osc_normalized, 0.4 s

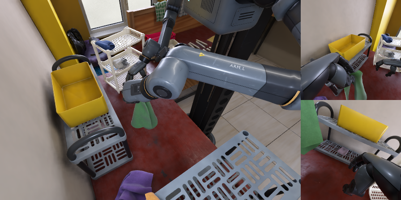R 381 -84 166, 5 26 -96, 99 9 8, 50, tips 17 14 123, 27 80 125, 6 80 124, -16 80 121. L 428 167 362, -27 -47 -84, -92 37 9, 1, tips 16 -41 122, 25 -58 125, 6 -59 124, -13 -53 121. Base. Camera 500 534 743, -19 -63 -75, -94 33 -3

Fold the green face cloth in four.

[0.000, 0.000, 0.000, 0.000, 0.000, 0.000, -0.03, 0.000, 0.000, 0.000, 0.000, 0.000, 0.000, 0.000, 0.000, 0.000, 0.000, 0.000, 0.000, 0.000, 0.000, 0.000, 0.000, 0.000, 0.000, 1.00, 0.000, 0.000, 0.000, 0.000, 0.000, 0.000, 0.000, 0.000, 0.000, 0.000, 0.000, 0.000, 0.000, 0.000, 0.000]
